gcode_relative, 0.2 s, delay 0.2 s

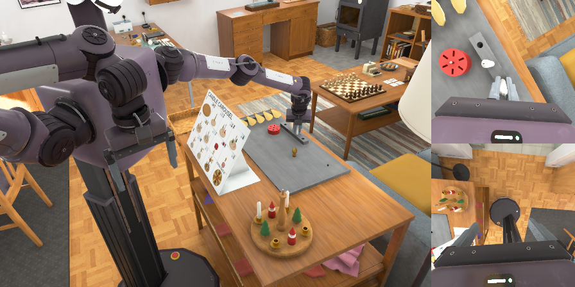R 292 -163 1242, 0 0 -100, -50 -87 0, 110. L 382 739 828, -7 25 -96, 96 26 0, 11. Base. Camera 690 -515 1651, -43 70 -57, 88 47 -9

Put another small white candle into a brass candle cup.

T2 G91 G1 X0.0 Y0.1 Z2.5 A0.0 B0.0 C0.0 S0.4
